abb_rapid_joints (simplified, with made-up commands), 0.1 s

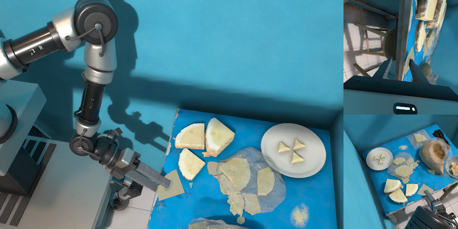R joints -37 73 -19 135 17 -69 121, 471 30 -16, 80 -8 -60, 59 -6 80, 61. Torso joints 155. Camera 636 -377 939, -16 57 -80, 98 21 -4
MoveAbsJ [-36.9,72.8,-18.6,134.9,17.4,-69.4,121.4], v10, fine, tool0;
g_MoveTo 61.4;
Set_torso [154.7];

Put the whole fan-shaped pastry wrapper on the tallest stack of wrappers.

MoveAbsJ [-37.0,73.2,-18.2,135.3,17.6,-69.9,121.5], v30, fine, tool0;
g_MoveTo 60.9;
